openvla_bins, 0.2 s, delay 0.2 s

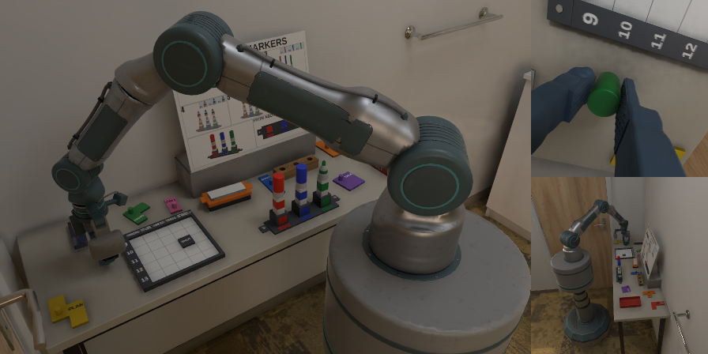R -369 187 1058, 2 82 57, 53 48 -70, 27. Base. Camera 784, -2 -82 -57

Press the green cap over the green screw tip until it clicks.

156 105 126 128 128 128 43 128 128 128
